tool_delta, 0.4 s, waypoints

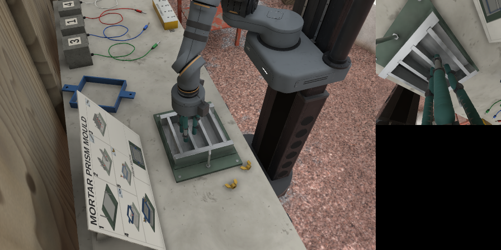R 9 845 676, 0 100 0, -95 0 -32, 34. Base. Camera 894, 1 77 64, 100 -1 0

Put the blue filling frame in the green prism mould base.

R500500494500500500502 B500500500
